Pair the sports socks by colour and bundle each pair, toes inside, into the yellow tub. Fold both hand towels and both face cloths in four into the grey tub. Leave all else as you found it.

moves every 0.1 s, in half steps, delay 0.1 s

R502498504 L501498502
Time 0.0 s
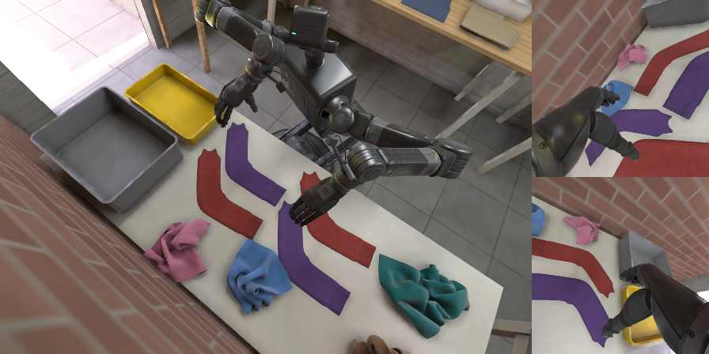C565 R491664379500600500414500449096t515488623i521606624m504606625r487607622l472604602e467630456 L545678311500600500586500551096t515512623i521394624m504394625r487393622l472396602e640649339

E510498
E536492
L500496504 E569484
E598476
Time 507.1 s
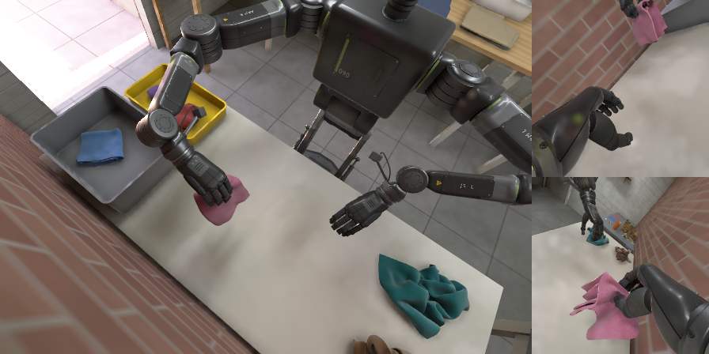C565 R482659312520597485577475442006t515542622i520564626m504563626r487558622l473558609e466619406 L571684302479597488583525549049t515485624i521421625m504420626r487421621l473418609e673614302

hold
hold
hold
hold
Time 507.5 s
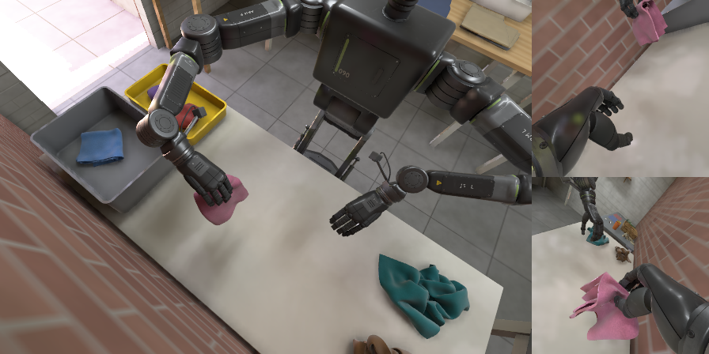C565 R482659312520597485577475441006t515542622i520564626m504563626r487558622l473558609e466619406 L571684302479597488583525549049t515485624i521421625m504420626r487421621l473418609e673614302

hold
hold
hold
hold
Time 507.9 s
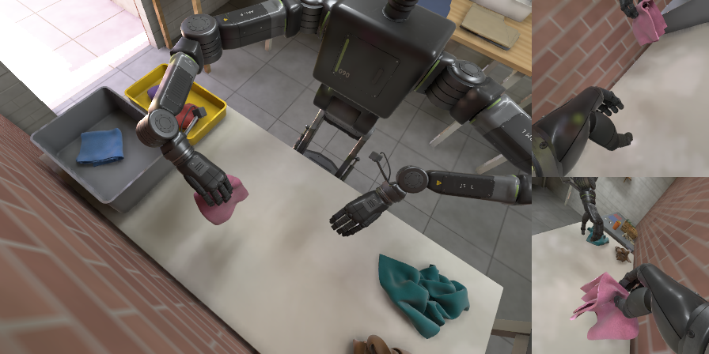C565 R482659312520597485577475441006t515542622i520564626m504563626r487558622l473558609e466619406 L571684302479597488583525549049t515485624i521421625m504420626r487421621l473418609e673614302

hold
hold
hold
hold
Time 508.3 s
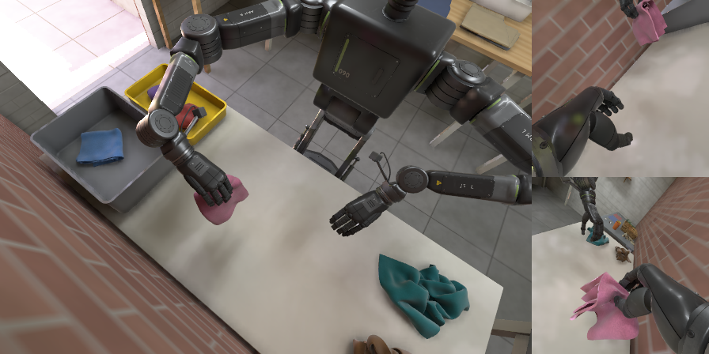C565 R482659312520597485577475441006t515542622i520564626m504563626r487558622l473558609e466619406 L571684302479597488583525549049t515485624i521421625m504420626r487421621l473418609e673614302

hold
hold
hold
hold
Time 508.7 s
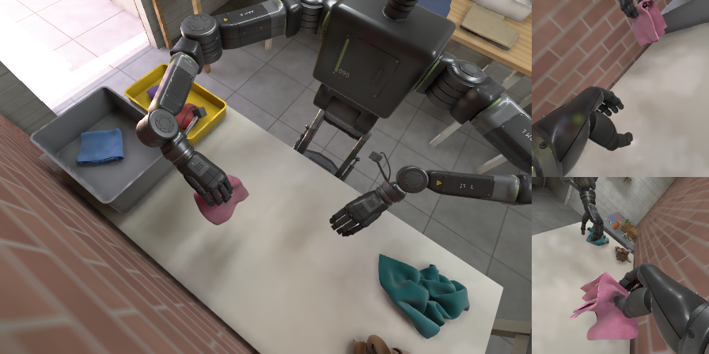C565 R482659312520597485577475441006t515542622i520564626m504563626r487558622l473558609e466619406 L571684302479597488583525549049t515485624i521421625m504420626r487421621l473418609e673614302

R486498501500516500500
R473498501500532500500
R466498502499540498500
R466498502497538500500r500498500
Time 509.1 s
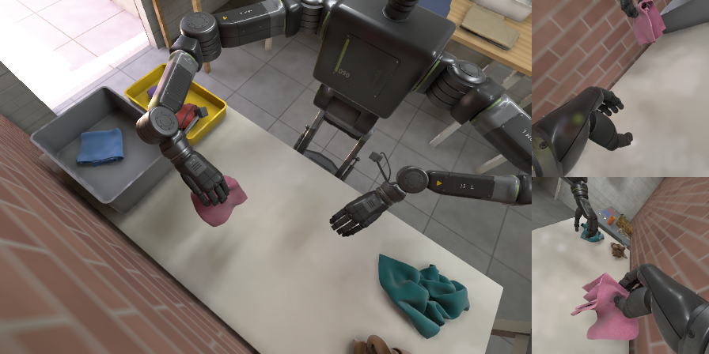C565 R479659312518597484570476433006t514542622i520564626m504563626r487558622l473558609e465619409 L571684302479597488584525549049t515485624i521421625m504420626r487421621l473418609e673614302

R468500502498536501500
R470500501498538501500i500479492r500497499e490484536
R473500501500536500500t506527486
R473500501499534498500l500499500
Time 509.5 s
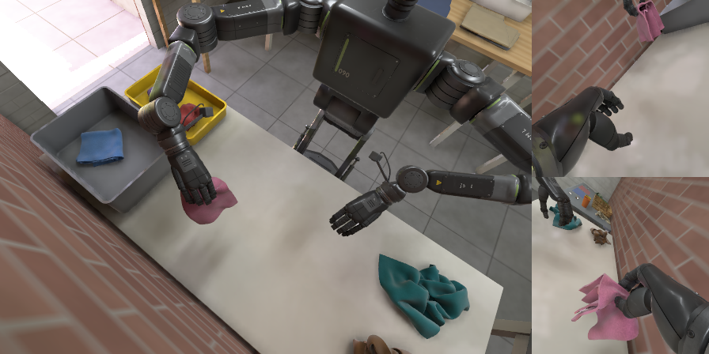C565 R472659311513597479550475417006t513542622i520563626m504563626r487559623l473558609e462617416 L571684302479597488583525549049t515485624i521421625m504420626r487421621l473418609e673614302

R474504503499534498500 L501498502
R473502504498534501500
R475502504498532501500m500488495
R478504505498532501500
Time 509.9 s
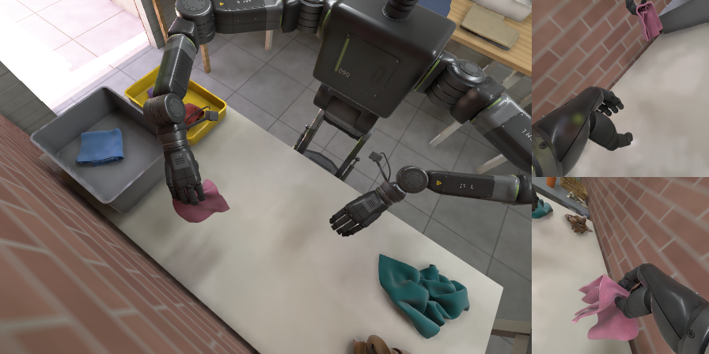C565 R466660311508597476528474407006t512542622i521563626m504563626r487559623l473557609e461614421 L571684302479597488584525549049t515485624i521421625m504420626r487421621l473418609e673614302

R478504505500530500500e499468511
R478504505500528500500m501488495
R481504505498528501500
R482504504498528501500r501496499
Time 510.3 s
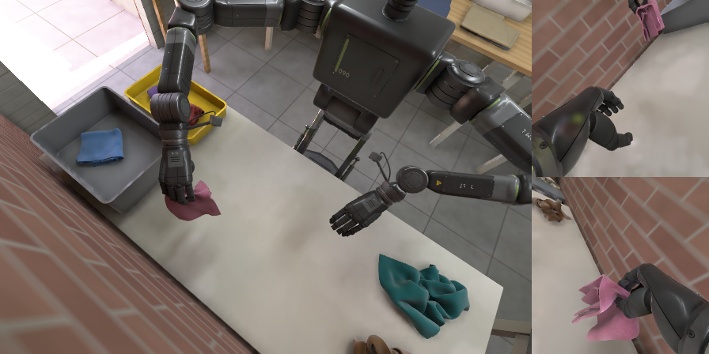C565 R461662311502597474508474404006t511542622i521562626m503563626r487559623l473557609e461609423 L571684302479597488583525549049t515485624i521421625m504420626r487421621l473418609e674614302

R484506505499528498500i499480492r501493497
R484508505499526498500
R484508505498524501500
R484508505498524501500
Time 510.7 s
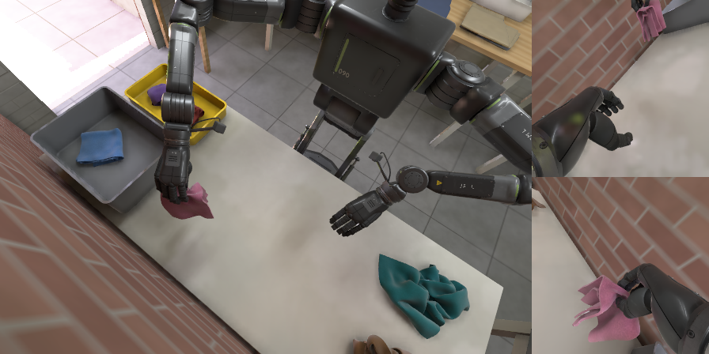C565 R457663312497596473489473404006t511542622i521562625m504563626r487558622l473557609e461603423 L571684302479597488583525549049t515485624i521421625m504420626r487421621l473418609e674614302

R485508507498524501500e500500500
R485508507500524500500
R487508506498522501500t509528486
R488510504498520501500
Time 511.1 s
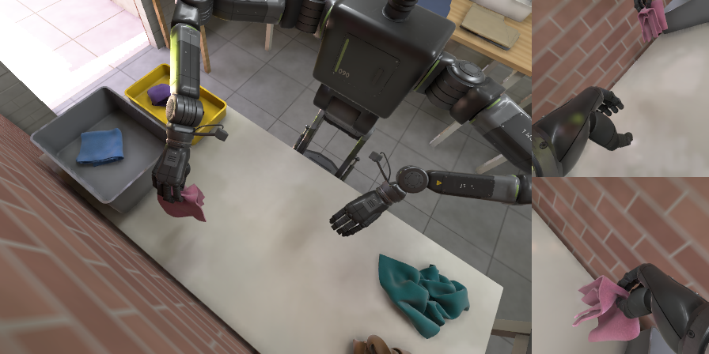C565 R453666313492596474474473407006t510542622i522562625m504563626r487558622l473557609e461603423 L571684302479597488584525549049t515485624i521421625m504420626r487421621l473418609e674614302

R489512506498518501500
R489510506498518501500
R491512507497518500500
R492512506497516500500
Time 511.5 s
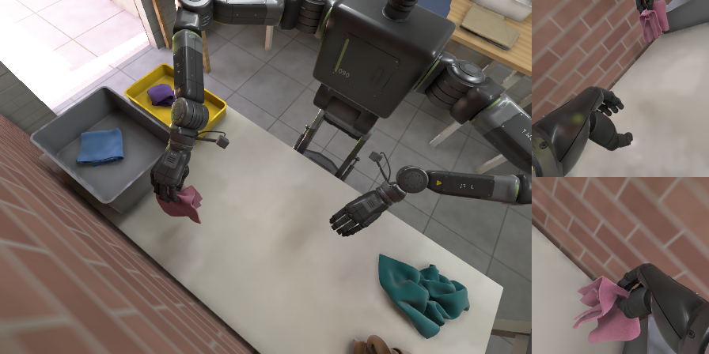C565 R450668313488596474462471412006t509541622i522561625m504563626r487558622l473557609e461607423 L571684302479597488584525549049t515485624i521421625m504420626r487421621l473418609e674614302

R494512505498514501500
R494512505498514501500
R495512504497512502500
R495514504497512502500
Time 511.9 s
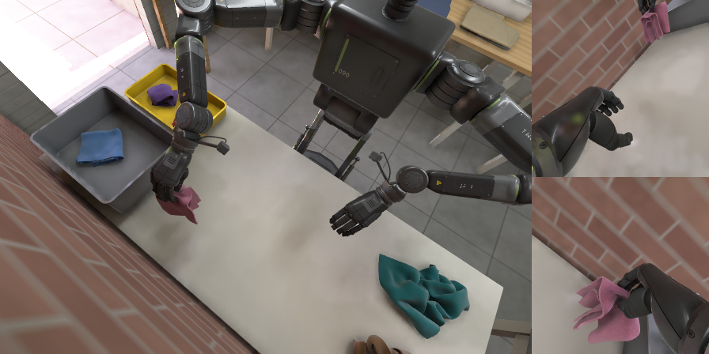C565 R449671314485595474453470417006t509541622i522561625m504563626r487558622l473557609e461611423 L571684302479597488584525549049t515485624i521421625m504420626r487421621l473418609e674614302

R497514505498510501500
R497516505498508501500
R497516505498508501500
R497516505498506501500
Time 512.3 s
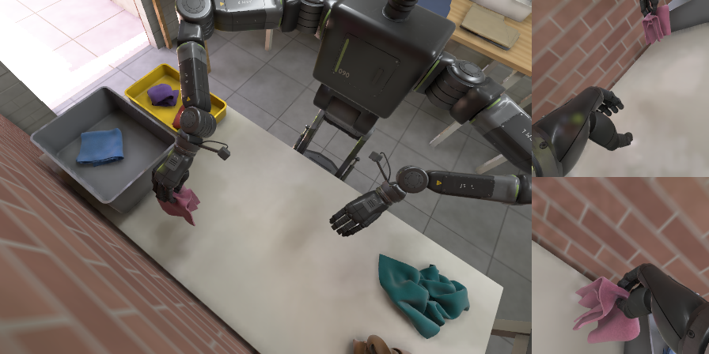C565 R447675315482595474447468421006t509541622i522561625m504563626r487558622l473557609e461614422 L571684302479597488584525549049t515485624i521421625m504420626r487421621l473418609e674614302

R498516504497506502500
R498516504
R500518503498504501500
R500518503497502502500e502508496
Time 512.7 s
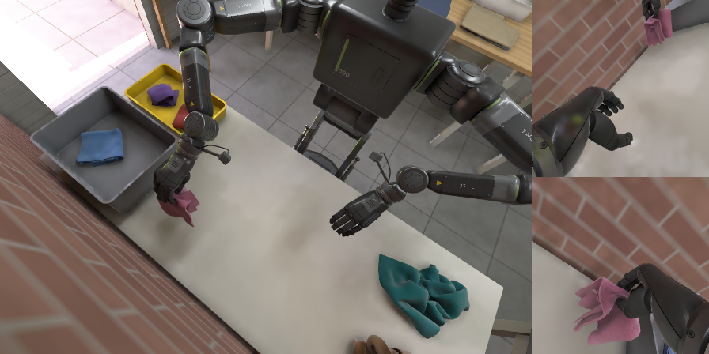C565 R447679315481594473445467424006t508541622i522561625m504563626r487558622l473557609e461618422 L571684302479597488584525549049t515485624i521421625m504420626r487421621l473418609e674614302

R504526505e502514499
R506532508495500504500e501524502
R508544514495500504500
R511546517494500505500m500487494
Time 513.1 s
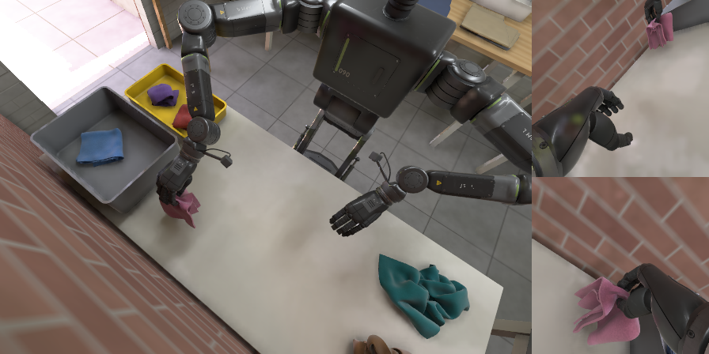C565 R447684316479593471445465425006t508541622i522561625m504563626r487558622l473557609e461621422 L571684302479597488584525549049t515485624i521421625m504420626r487421621l473418609e673614302

R512546518494502505500
R515540519494502505500
R515528519494500505500
R517520522494500505500
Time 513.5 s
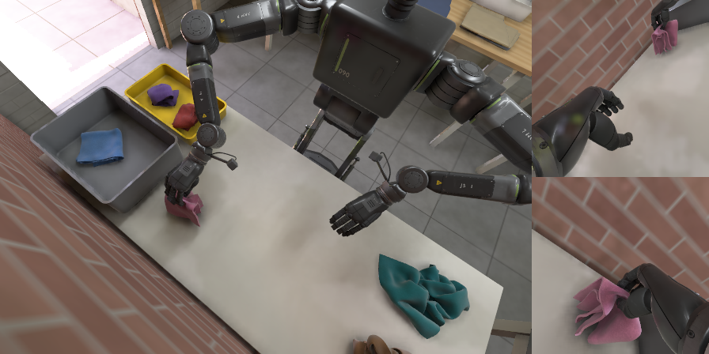C565 R449694319476591468445460427006t508542622i522561625m503563626r487558622l473557609e462629424 L571684302479597488584525549049t515485624i521421625m504420626r487421621l473418609e673614302

R519516523495500504500
R518514526495500504500t510528486
R518512526492500503500e501512520
R520510528492500503500
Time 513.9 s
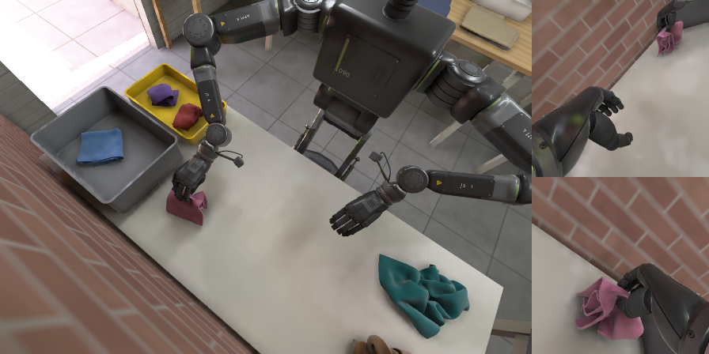C565 R453698323473590464447455428006t509542622i521561625m503563626r487558622l473557609e462633429 L571684302479597488583525549049t515485624i521421625m504420626r487421621l473418609e673614302

R521510529495500504500
R524510530494500505500
R522510528494502505500
R522510528494502505500
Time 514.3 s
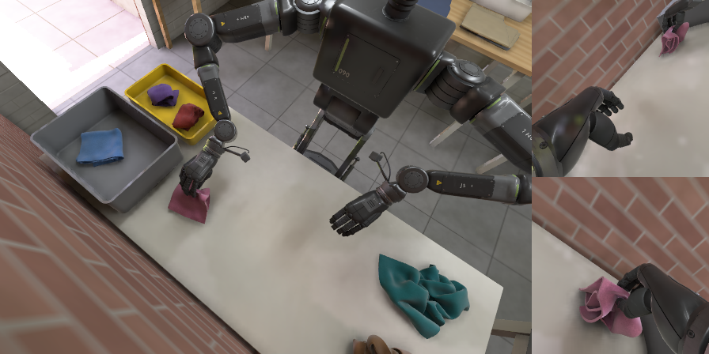C565 R457700329471587460449451430005t509542622i521561625m503563626r487558622l473557609e462636433 L571684302479597488584525549049t515485624i521421625m504420626r487421621l473418609e673614302

R522508528494500505500
R523510533492500506500
R523510533492500506500e505512519
R525512531492500506500
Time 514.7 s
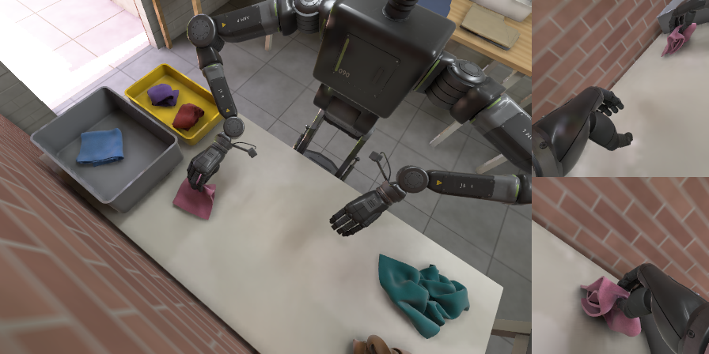C565 R461702335467584456450445433005t509542622i521561625m503563626r487558622l473557609e463640438 L571684302479597488583525549049t515485624i521421625m504420626r487421621l473418609e673614302

R524510530491500507500
R522510531491500507500
R524510530491500505500
R521512527491500505500
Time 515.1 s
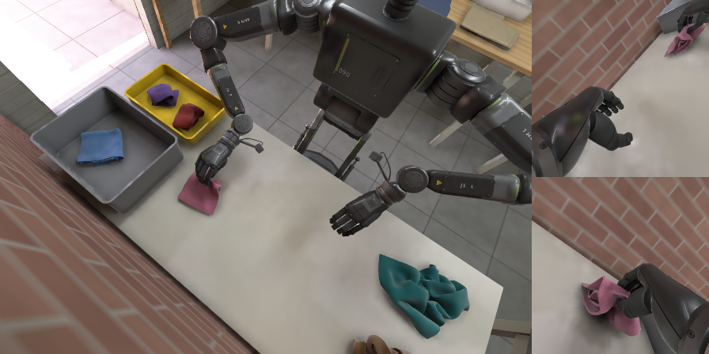C565 R466705341463579451453439436005t509542622i521561625m503563626r487558622l473557609e464643442 L571684302479597488583525549049t515485624i521421625m504420626r487421621l473418609e673614302

R520512525492500506500
R517514525491500507500
R517514522491500507500e505514503
R517516522492500506500
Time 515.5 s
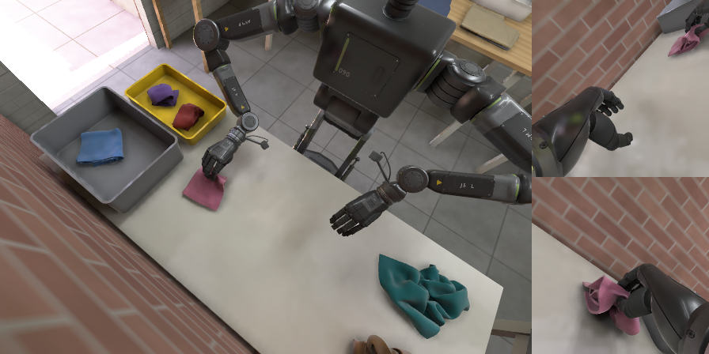C565 R470707346460574446456433440005t509542622i521561625m503563626r487558622l473557609e466646445 L571684302479597488584525549049t515485624i521421625m504420626r487421621l473418609e673614302

R515514519492500506500
R513516520492502506500l500499500
R512514518492502506500
R512514516492500506500
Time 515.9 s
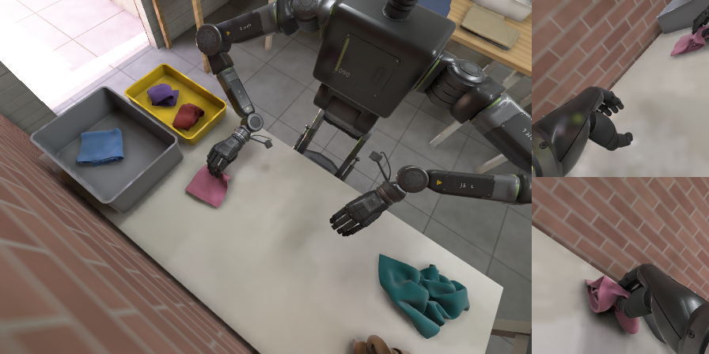C565 R473710351457569442459428444005t509542622i521561625m503563626r487558622l473557609e467650446 L571683302479597488583525549049t515485624i521421625m504420626r487421621l473418609e673614302

R509508511
R504504505
hold
hold
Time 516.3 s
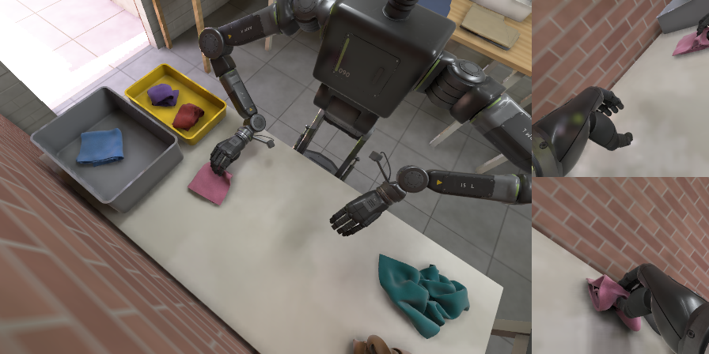C565 R474712353455566440461425447005t509542622i521561625m503563626r487558622l473556609e469652446 L571683302479597488583525549049t515485624i521421625m504420626r487421621l473418609e673614302

R500498500
hold
Rt509523489i499483493m501488495r501495498
R499498498t509520492i499485495m501489496r501496498
Rt508518493i499486495m501490496l500501500
R499498498t507508497i498490497m500493497r500499499l500503500
Rt505495501i499498499m500498498r500504500l500506500
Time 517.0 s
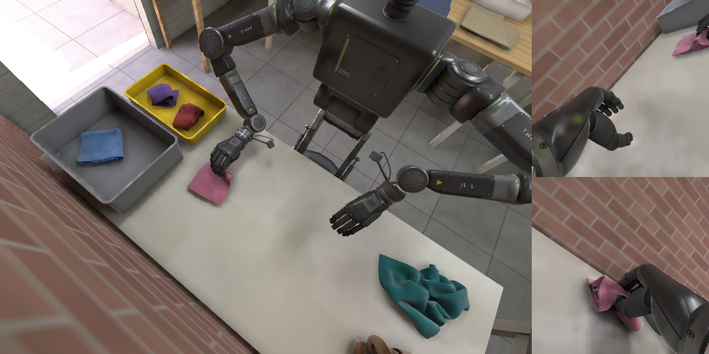C565 R474712353455566440461425447005t510542622i522561626m504563626r488557621l473556609e469652446 L571684302479597488583525549049t515485624i521421625m504420626r487421621l473418609e673614302

R499498498t505491502i499501500m500499499r500505500l500506500
Rt505492502r500505500l500505500
Rt504494501r500502500
Rt502493501i500503500m500503500r500503500l500504500
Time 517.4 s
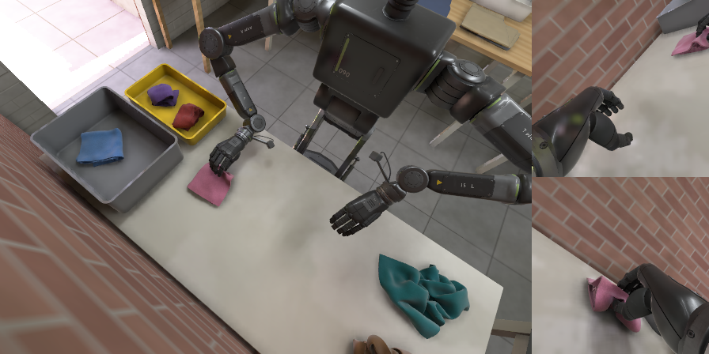C565 R474712352455566440461425447014t514533624i521562626m504562625r488562621l473563609e469652446 L571683302479597488583525549049t515485624i521421625m504420626r487421621l473418609e673614302

Rt500497500
Rt499500500i500502500m500502500
R500498500
Rt499499500i500502500m500502500r500503500l500502500
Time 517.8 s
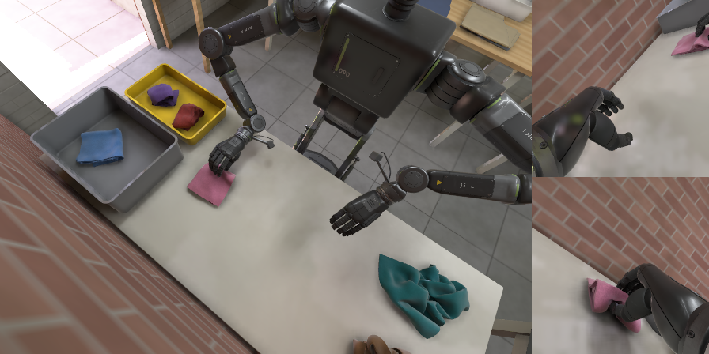C565 R474712352455566440461425447021t516529625i521564626m504564625r488565621l473567609e469652446 L571683302479597488583525549049t515485624i521421625m504420626r487421621l473418609e673614302

hold
R498498501m500502500
hold
Rt500497500i500503500m500503500r500502500l500503500
hold
